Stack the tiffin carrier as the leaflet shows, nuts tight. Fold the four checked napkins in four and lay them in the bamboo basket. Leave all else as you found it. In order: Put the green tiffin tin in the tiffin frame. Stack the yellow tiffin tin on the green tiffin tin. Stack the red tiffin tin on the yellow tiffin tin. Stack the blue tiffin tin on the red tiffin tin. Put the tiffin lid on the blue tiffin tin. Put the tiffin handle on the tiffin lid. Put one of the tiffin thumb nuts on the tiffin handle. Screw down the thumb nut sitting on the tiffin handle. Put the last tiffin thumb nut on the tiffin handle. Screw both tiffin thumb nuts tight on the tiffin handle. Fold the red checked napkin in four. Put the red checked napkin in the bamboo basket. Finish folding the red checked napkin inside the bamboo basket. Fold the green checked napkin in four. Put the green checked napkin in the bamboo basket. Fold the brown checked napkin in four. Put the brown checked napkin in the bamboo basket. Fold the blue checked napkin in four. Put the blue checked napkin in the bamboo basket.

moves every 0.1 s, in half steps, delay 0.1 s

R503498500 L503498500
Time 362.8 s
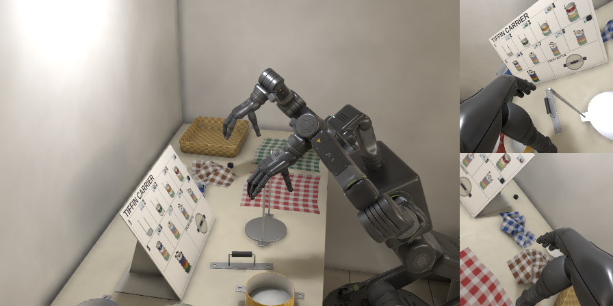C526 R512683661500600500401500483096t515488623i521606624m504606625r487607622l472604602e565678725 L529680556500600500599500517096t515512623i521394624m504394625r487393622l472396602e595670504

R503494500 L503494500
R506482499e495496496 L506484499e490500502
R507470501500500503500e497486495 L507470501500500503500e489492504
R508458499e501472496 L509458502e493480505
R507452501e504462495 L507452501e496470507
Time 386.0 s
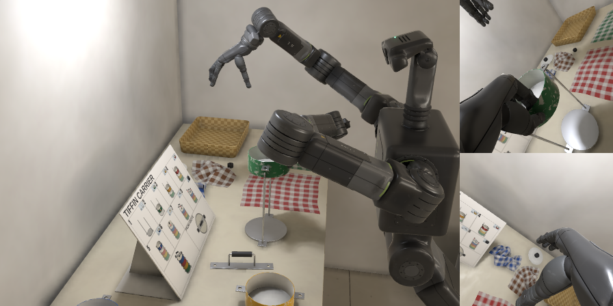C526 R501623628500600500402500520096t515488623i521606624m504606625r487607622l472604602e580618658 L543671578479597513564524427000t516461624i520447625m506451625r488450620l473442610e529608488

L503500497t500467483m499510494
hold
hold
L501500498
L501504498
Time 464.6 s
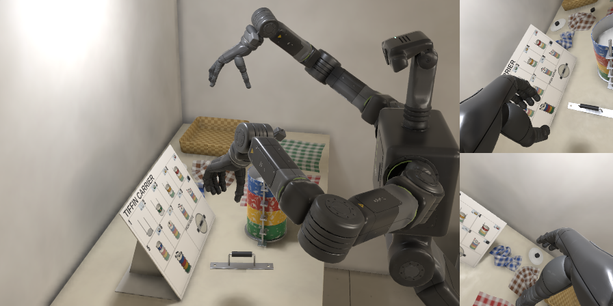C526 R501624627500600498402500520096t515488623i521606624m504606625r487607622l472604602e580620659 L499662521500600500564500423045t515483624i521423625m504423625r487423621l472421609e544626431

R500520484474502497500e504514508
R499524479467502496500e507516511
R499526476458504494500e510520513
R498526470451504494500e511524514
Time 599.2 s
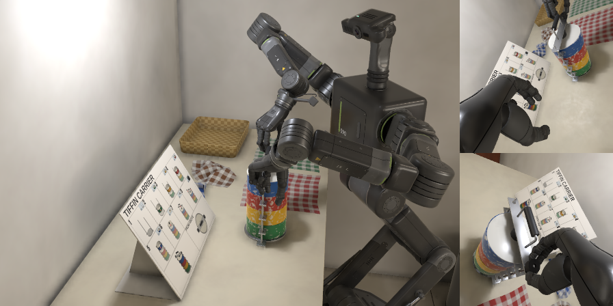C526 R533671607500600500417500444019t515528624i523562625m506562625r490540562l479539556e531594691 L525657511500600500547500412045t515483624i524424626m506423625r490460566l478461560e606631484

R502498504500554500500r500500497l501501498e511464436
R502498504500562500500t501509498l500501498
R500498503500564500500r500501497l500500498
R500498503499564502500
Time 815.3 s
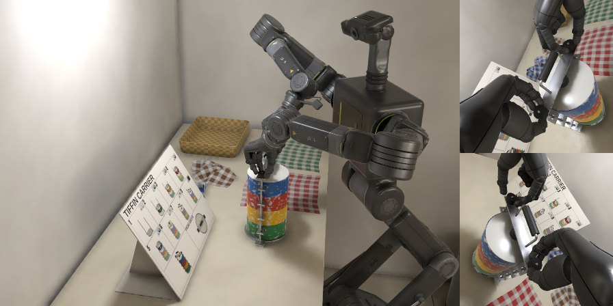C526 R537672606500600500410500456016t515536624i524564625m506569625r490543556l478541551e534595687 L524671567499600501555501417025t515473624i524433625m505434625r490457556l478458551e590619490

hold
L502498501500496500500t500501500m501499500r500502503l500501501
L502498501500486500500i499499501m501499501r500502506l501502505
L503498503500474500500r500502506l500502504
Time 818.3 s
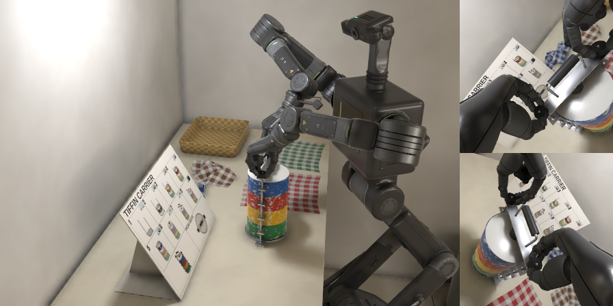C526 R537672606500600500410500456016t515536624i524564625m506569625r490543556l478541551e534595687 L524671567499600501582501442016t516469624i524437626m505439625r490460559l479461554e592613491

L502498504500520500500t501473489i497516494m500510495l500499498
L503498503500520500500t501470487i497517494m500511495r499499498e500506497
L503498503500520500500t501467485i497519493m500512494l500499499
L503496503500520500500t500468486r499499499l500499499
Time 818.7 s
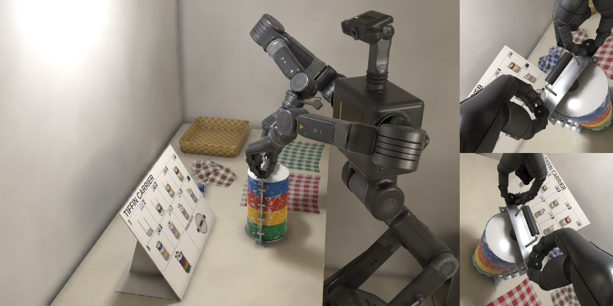C526 R537672606500600500410500456016t515535624i524564625m506568625r490543556l478541551e534595687 L524672567499600501573501432016t518468624i523436626m505440624r490458557l479459552e592615491

L502496504500520500500i498520492r500498499
L503498503499520502500
L503498503499518502500
L505498504500514500500t496468485m501510495
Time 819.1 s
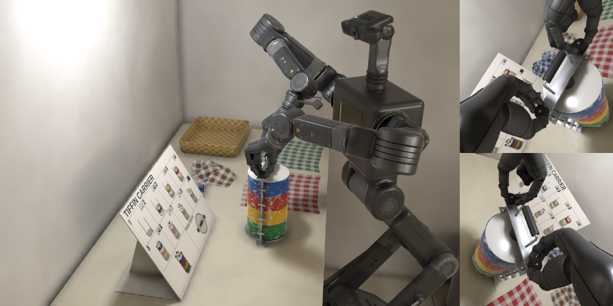C526 R537672606500600500410500456016t515535624i524564625m506568625r490543556l478541551e534595687 L524672567498600501564502423015t520468624i524436626m505441624r490457556l478459551e591618490

L505498504500510500500
hold
Lt493469486m500509496
hold
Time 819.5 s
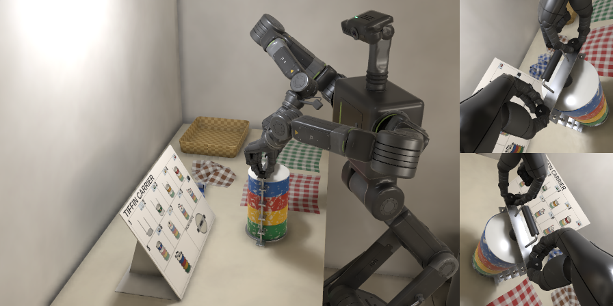C526 R537672606500600500410500456016t515535624i524563625m506568625r490543556l478541551e534595687 L524672567498600501560502420015t521468624i524435626m506441624r490457556l478459551e591618490

hold
L503498505498496499500t491469486
L503498505498492499500
L503498505500484500500
L503498505500480500500
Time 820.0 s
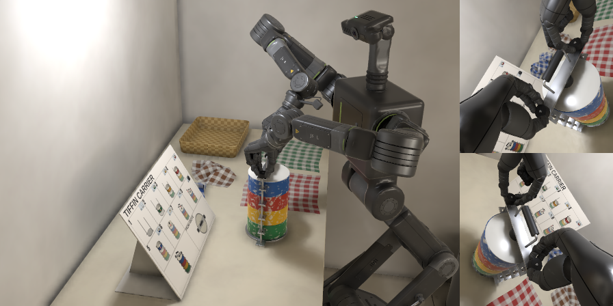C526 R537672606500600500410500456015t515535624i524563625m506568625r490543556l478541551e534595687 L524672567498600501565502424015t519468624i524436626m506441624r490457556l478459551e591617490

L505498504500480500500e506482505
L502498504500486500500t493469486i497520493m500510495
hold
hold
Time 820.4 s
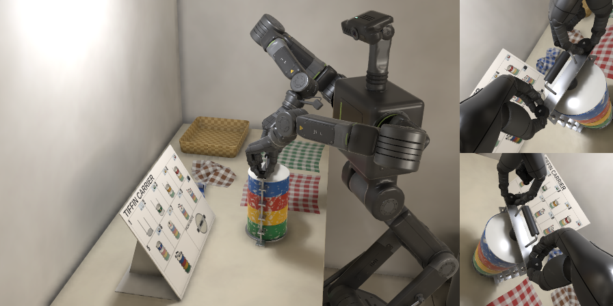C526 R537672606500600500410500456015t515535624i524563625m506568625r490543556l478541551e534595687 L524672567498600501573502431015t516468624i524436626m506440625r490457556l478459551e592615491

L502498504498500499500
hold
hold
hold
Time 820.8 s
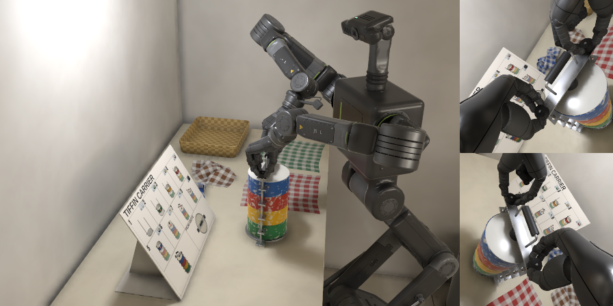C526 R537672606500600500410500456016t515535624i524564625m506568625r490543556l478541551e534595687 L524672567498600500573501432015t514468624i524436626m506440625r490457556l478459551e592615491

Rt501509497i499497499m500495498 Lt497484494i498510497m500506497
Rt500501500i500499500m500499500 Lt501500500i500501500m500501500
Rt500499500i500501500m500501500 Lt500501500i500499500m500499500
Rt500499500i500502500m500502500 Lt500501500i500498500m500498500
Rt500499500i500503500m500503500 Lt499501500i500498500m500497500
Rt500498500i500503500m500503500 Lt499502500i500497500m500497500
Rt500496500m500503500 Lt500506500i500495500m500493500r500502504l500500502
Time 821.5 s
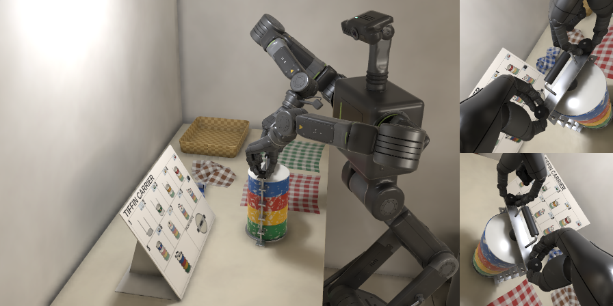C526 R537672606500600500410500456022t515532625i524567625m506571625r490543556l478541551e534595687 L524672567498600500573501431022t515472624i524433626m506437625r490457556l478459551e592614491

Rm500501500 Lt500505500i500497500m500493500l500501503
Rt500494500i500501500m500498500r500499502l501498502 Lt500503500m500495501r500502507l501502506
Rm500497500r500498506l500498505 Lm500499500r500500504
Ri500501500r500498504 Lr500500504l500500503
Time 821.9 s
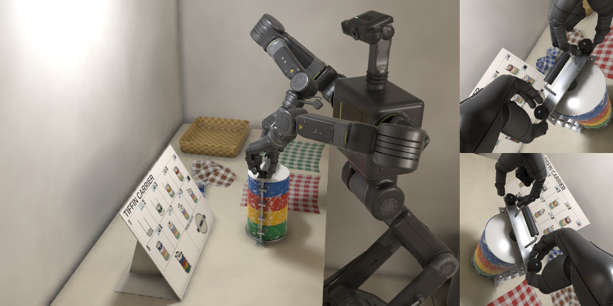C526 R537672606500600500410500456028t514526625i524568625m506571625r490542558l479540553e534595687 L524672567499600500573501431031t515476624i524430626m506430625r490459562l479460556e592615491

Rr500498506 Lr500500502l500500502
Rr500499505l500501503 Lr500500502l500500502
Lr500500502
Rl501500502
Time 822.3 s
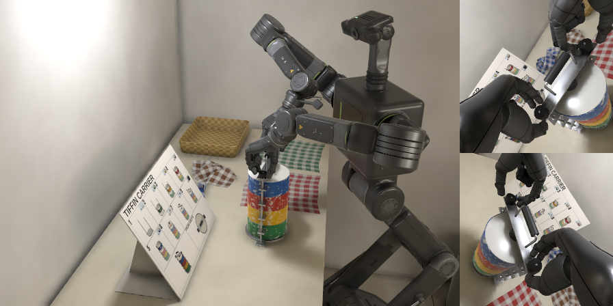C526 R537672606500600500410500456029t514525625i524569625m506570625r490540565l478540557e534595687 L524672567499600500573501431031t515476624i524430626m506431625r490459565l478460559e592615491

R502496501t501497500i500503500m500502500r500500501 L502496501t500502500i500498499m500497500r500501501l501500501
R502484501t501496500r500500501l500500501e510488503 L502486501t500503500r500501501
R502470501i500503500m500502500l500500501 L502474501i500498500
R502454501 L502460501
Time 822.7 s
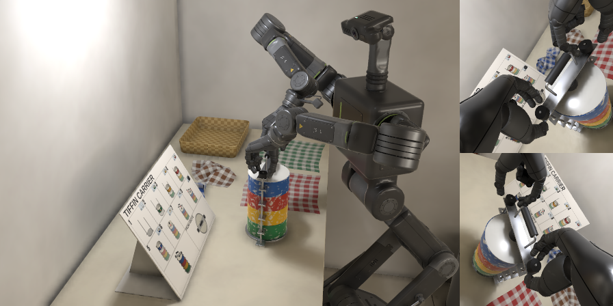C526 R537669606500600500410500456035t515522625i524571625m506572625r490540566l478540559e535593687 L524669567498600500572501431035t515478624i524429625m506428625r490460566l479461560e592614491

R500446503500498500500 L503452500
R498444506500494500500l501499501 L502446501500504500500
R492450509500488500500 L501446498500506500500
R483454517500484500500 L501446496500510500500e506490502
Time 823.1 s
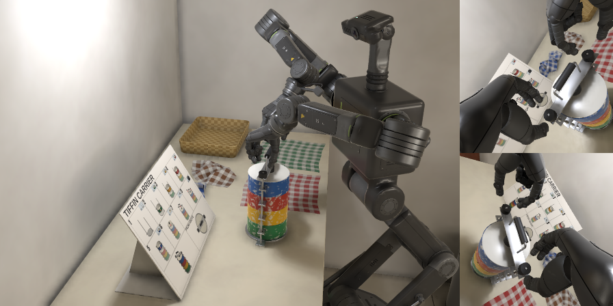C526 R537659606500600500412500452036t515521624i524572625m506572625r490540566l479539560e539592693 L524660567498600500571501430036t515479624i524428626m506428625r490460566l479461560e594612491

R474456525500482500500 L499448492500512500500e507490501
R465460533500482500500 L499450486500514500500e504494501
R460464540500482500500 L497452482500512500500
R462472536500484500500 L498460483500510500500
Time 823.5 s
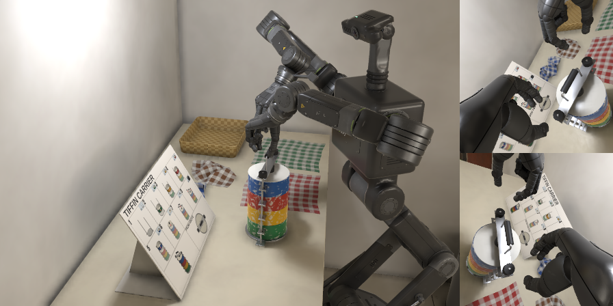C526 R530651612500600500419500442036t515521624i524572625m506572625r490540566l479539560e540597705 L524650564498600501565502424036t515479624i524428626m506428625r490460566l479461560e595611491

R473482527500490500500 L497470487500508500500
R485490516500494500500
L500494497
hold
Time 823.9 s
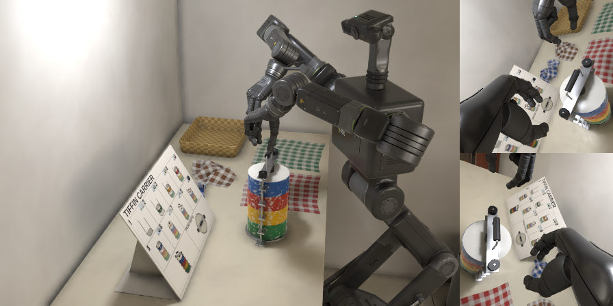C526 R526649616500600500422500438036t515521624i524572625m506572625r490540566l479539560e541600711 L523646562498600501562502422036t515479624i524428626m506428625r490460566l479461560e595611491

hold
L502498501
hold
R501500498
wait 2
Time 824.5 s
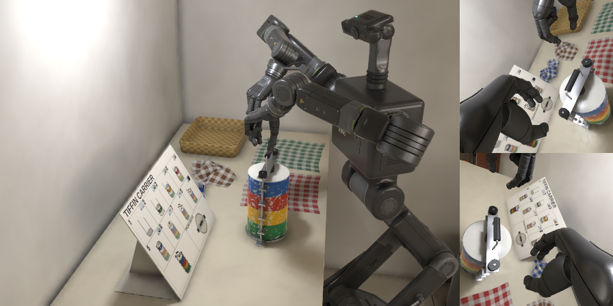C526 R526649616500600500422500438036t515521624i524572625m506572625r490540566l479539560e541600710 L523646562498600501562502422036t515479624i524428626m506428625r490460566l479461560e595611491

R502498501
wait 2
B497499498
B488497493
B475495486
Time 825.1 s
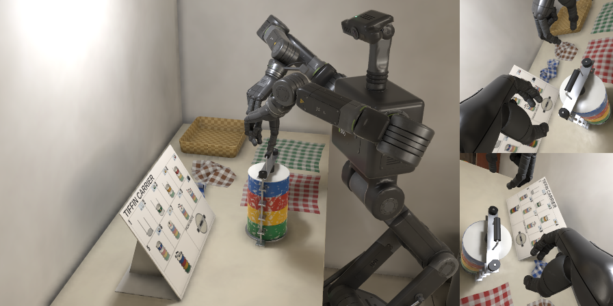C526 R527649616500600500422500438036t515521624i524572625m506572625r490540566l479539560e543600712 L523647563498600501562502422036t515479624i524428626m506428625r490460566l479461560e596611492

B461493479
B451491473
B444490469
B439490467
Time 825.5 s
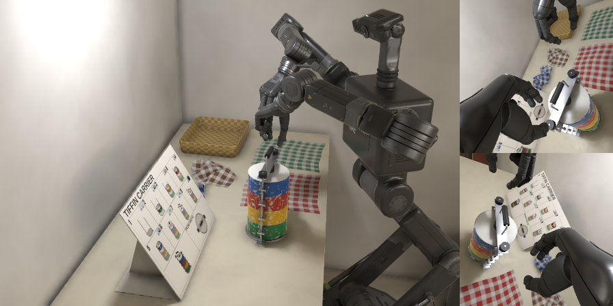C526 R544649629500600500418500443036t515521624i524572625m506572625r490540566l479539560e569600725 L537646576498600501557502418036t515479624i524428626m506428625r490460566l479461560e605611501

B439490467
B443490468
B450491471
B460492477
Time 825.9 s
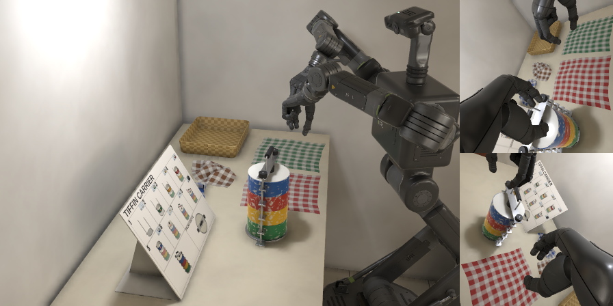C526 R569649646500600500413500451036t515521624i524572625m506572625r490540566l479539560e602600738 L557646594498600501548502413036t515479624i524428626m506428625r490460566l479461560e616611513

B471494484
B484497491
hold
hold
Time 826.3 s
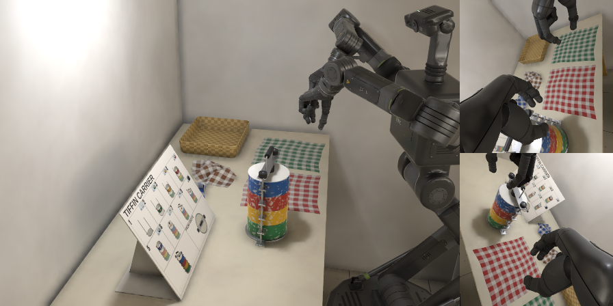C526 R581649652500600500411500455036t515521624i524572625m506572625r490540566l479539560e613600741 L567646601498600501545502411036t515479624i524428626m506428625r490460566l479461560e621611516

hold
hold
hold
hold
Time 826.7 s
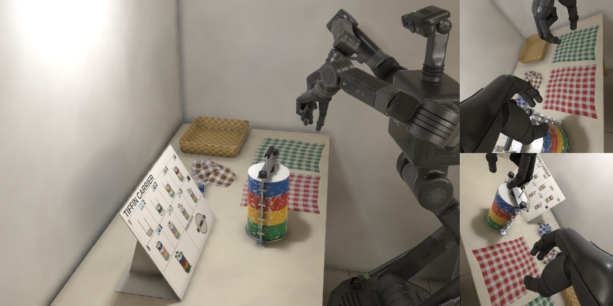C526 R579649651500600500411500455036t515521624i524572625m506572625r490540566l479539560e613600741 L565647600499600501545502411036t515479624i524428626m506428625r490460566l479461560e621611516

hold
hold
hold
R479510501500496500500t500502500m500499500 L506514505t501497500i499502500
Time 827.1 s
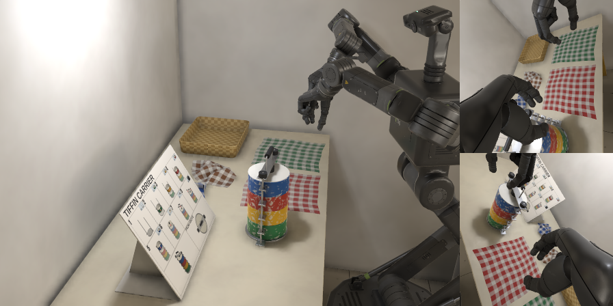C526 R579649652500600500411500455036t515521624i524572625m506572625r490540566l479539560e613600741 L566646600498600501545502411036t515479624i524428626m506428625r490460566l479461560e621611516

R459520500500490500500t500507499i500498500m500497499r500500499l500501499 L517530511t501490498i499506499m500504499r500500499l500500499
R435536501500484500500t500502500i500499500m500498500r499500500l500501500 L524550517t501497500i500502500m500501500r499500500l500501500
R420546499500480500500t500505499i500498500m500498499r500500499 L528560520t501490498i500505499m500505499r500500498l500500499
R413554496500478500500t501510498i499495499m500495499r500500498l500500498e464544494 L529568521498500499500t500504501i500498500m500500501r500500501l500500501e495510496
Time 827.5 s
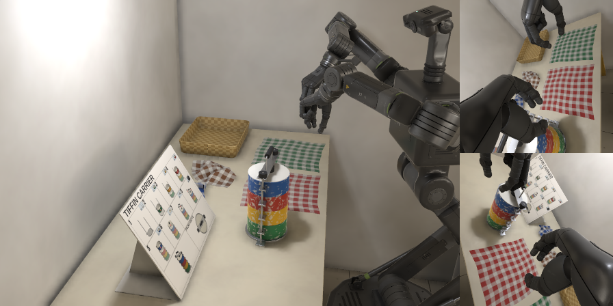C526 R570654651500600500414500449030t515525624i524571625m506570625r490540566l479539559e608607741 L569653602498600501545502411027t515473624i524432625m506430625r490460566l479461559e621613515

R414558494499478502500t500499500i500499500m500500501r500500501l500499500e463540488 L529572521e494508501
R418558493499478502500m500501501r500500501 L526572522t499506501r500500501e490510502
R423560494499478502500 L524572522e486512504
R427562492499478502500 L518570520
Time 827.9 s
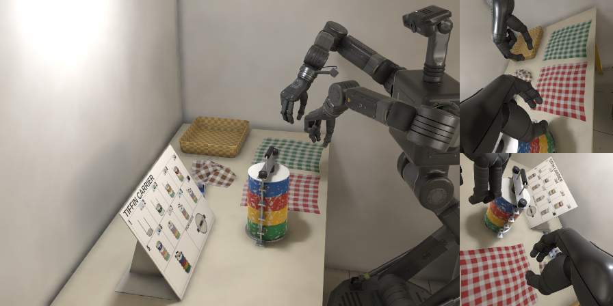C526 R553666650501600500423501436028t515526624i524569625m506569625r490540566l479539559e600615738 L574668606499600500545501411031t515476624i523430625m506430625r490460566l479461560e619615515

R429564491499478502500 L516570518500502497500
R435566491499478502500 L510572516500504497500
R438566491499478502500 L506572518500506500500
R444568490500480503500 L503574515500508500500e469520519
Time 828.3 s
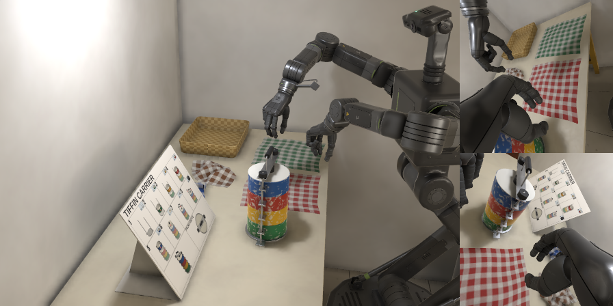C526 R540679648501600500433500425030t515524624i524570625m506570625r490540566l479539559e593625734 L576682610500600500543500410031t515476624i523430625m506430625r490460566l479461560e614619517

R446568490500482503500 L503572515500510500500
R452570486499486502500e469546462 L501572514500510500500
R453574482500488500500 L502574517499510502500
R456576475500490500500 L500574516499510502500
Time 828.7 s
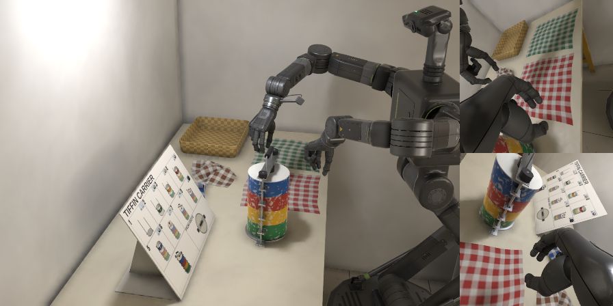C526 R528695645501600500443500418030t515524624i524570625m506570625r490540566l479539559e587635726 L576699613500600500537499407031t515476624i523430625m506430625r490460566l479461560e607624521

R460578470499490502500 L500574516502510501500
R464582465499490502500 L501574514502512501500
R466586462499490502500 L500576513500512500500
R470586460500490503500e480562430 L500576513500512500500e468536526
